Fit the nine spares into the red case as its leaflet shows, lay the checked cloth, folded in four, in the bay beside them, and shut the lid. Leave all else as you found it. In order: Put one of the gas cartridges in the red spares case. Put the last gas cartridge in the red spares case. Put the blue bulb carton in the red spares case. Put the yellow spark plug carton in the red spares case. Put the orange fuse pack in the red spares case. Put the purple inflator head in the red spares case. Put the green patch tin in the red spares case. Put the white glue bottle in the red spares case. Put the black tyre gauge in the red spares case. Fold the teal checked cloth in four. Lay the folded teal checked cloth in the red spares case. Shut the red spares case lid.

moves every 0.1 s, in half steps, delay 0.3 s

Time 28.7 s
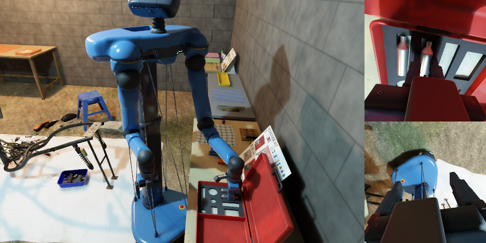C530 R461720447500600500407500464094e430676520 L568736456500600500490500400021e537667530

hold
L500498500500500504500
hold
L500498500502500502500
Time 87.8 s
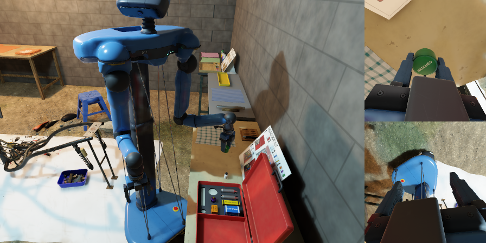C530 R449720443500600500407500464094e417676517 L574721539501600501423501436046e500678569

L462500405
L462500403
L462498403
L462498405
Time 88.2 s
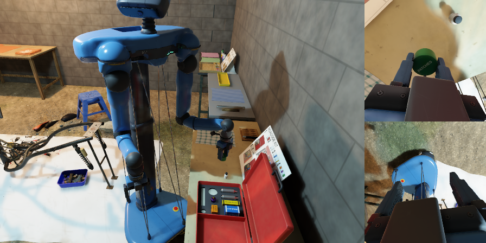C530 R449720443500600500407500464094e417676517 L566721518501600501423501436046e505678569

L462498405
L462498405
L462500405
L462502405
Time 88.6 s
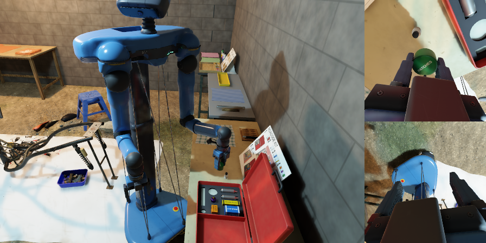C530 R449720443500600500407500464094e417676517 L558720497501600501423501436046e511678561

L466508413498500500500
L477528440
L487548470
L494548490
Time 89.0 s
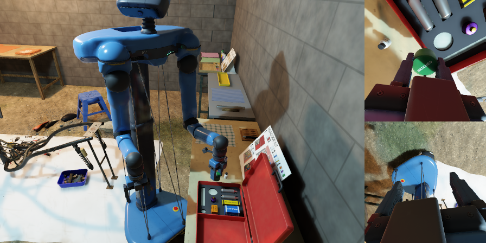C530 R449720443500600500407500464094e417676517 L550720476500600501423501436046e516676548

L498536498
L498520502
hold
hold
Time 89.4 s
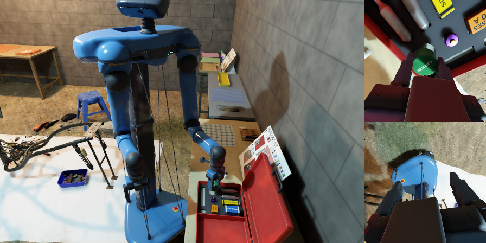C530 R449720443500600500407500464094e417676517 L547729467500600500423500436046e517675542

hold
hold
hold
L500498502
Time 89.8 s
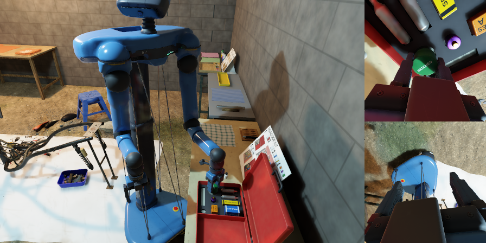C530 R449720443500600500407500464094e417676517 L547731467500600500423500436046e517675542

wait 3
L498500502
L498504502
L498508502
L498510502
L498510502
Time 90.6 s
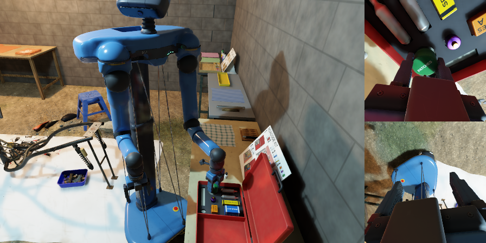C530 R449720443500600500407500464094e417676517 L547731467500600500423500436046e517675542

L500510500
L500510500
L498508502
L498506502
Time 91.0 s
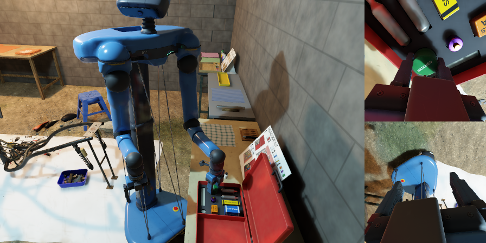C530 R449720443500600500407500464094e417676517 L547734467500600500423500436046e517675542

hold
hold
hold
L498500502500500502510
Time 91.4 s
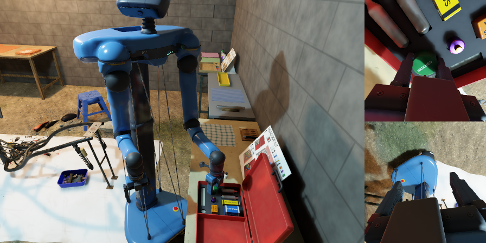C530 R449720443500600500407500464094e417676517 L547736467500600500423500436046e517675542

L498500502500500502508
L500500502500500500500
hold
hold
hold
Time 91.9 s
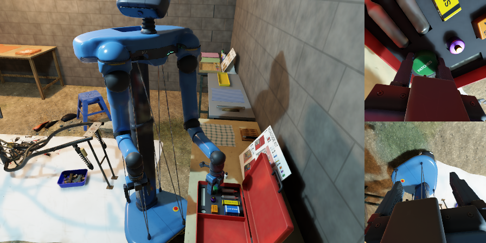C530 R449720443500600500407500464094e417676517 L547736467499600500423500436050e517675542

L498486502
L498466502
L504448510
L517436526
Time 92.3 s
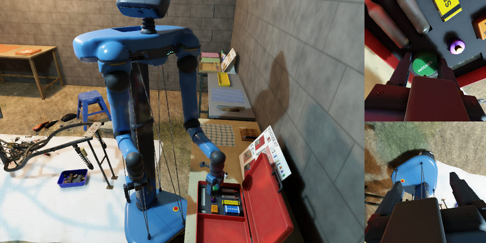C530 R449720443500600500407500464094e417676517 L547735467500600500423500436054e517675542

L533446547
L551474567
L562494581500500500503
L564498583
